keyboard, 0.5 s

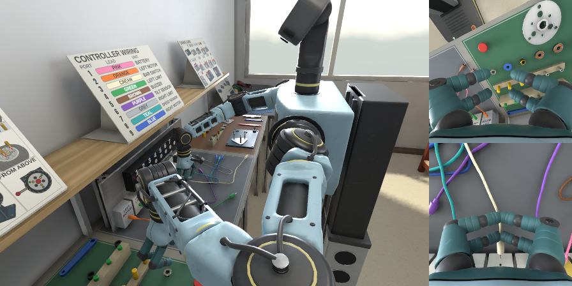R -147 622 896, 2 100 0, -29 0 -96, 0, tips 19 -4 108, 19 5 108, -19 6 109, -19 -6 109. L -121 489 389, 0 100 0, -64 0 -77, 26, tips 19 21 109, 19 -21 109, -19 -21 109, -19 21 109. Base. Camera 660, -2 44 90, 100 4 0

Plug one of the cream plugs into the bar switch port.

R> a22 f5 w6
